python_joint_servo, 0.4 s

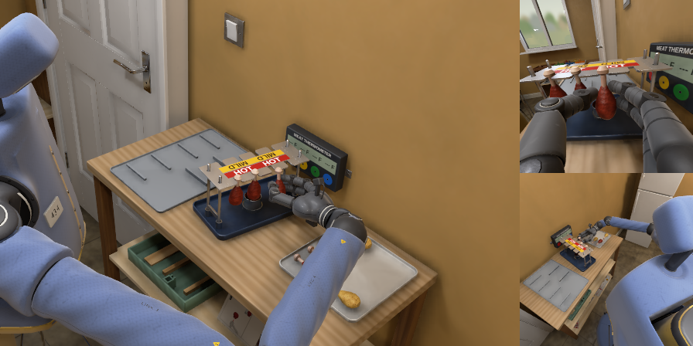R joints 76 26 -81 92 -34 52 158, 681 212 130, -54 83 -13, 84 52 -17, 22, tips 0 -25 176, 15 12 178, -15 27 178. Torso joints 575. Base. Camera 500 -1097 1103, 8 81 -58, 100 -5 6
arm.servo_j([1.330, 0.458, -1.413, 1.604, -0.596, 0.913, 2.749])
arm.gripper.move(0.022)
arm.move_thumb(0.000, -0.025, 0.176)
arm.move_index(0.015, 0.012, 0.178)
arm.move_middle(-0.015, 0.027, 0.178)
torso.move(0.575)
base.move(0.000, 0.000, 0.000)

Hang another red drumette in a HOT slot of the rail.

arm.servo_j([1.314, 0.435, -1.402, 1.615, -0.588, 0.883, 2.756])
arm.gripper.move(0.007)
arm.move_thumb(0.000, -0.019, 0.174)
arm.move_index(0.015, 0.006, 0.176)
arm.move_middle(-0.015, 0.022, 0.176)
